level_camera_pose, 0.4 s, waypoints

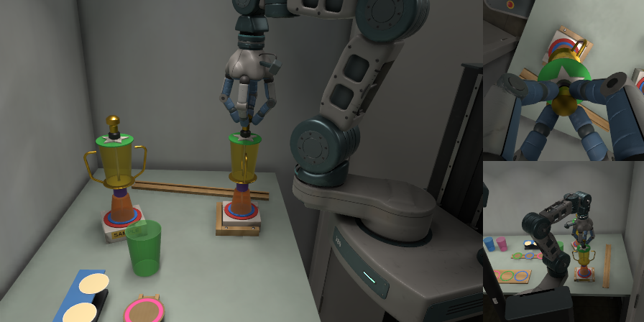R 26 253 812, 0 100 0, -97 0 23, 24, tips 0 -21 157, 23 0 157, 0 22 157, -21 0 157. Base. Camera 553, 2 41 91, 100 -5 0
R507563453500600500403500523024t500500500i500500500m500500500r500500500 B500500500

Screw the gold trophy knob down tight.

R506563453500600500453500588009t500509496i485500493m500485493r516500492
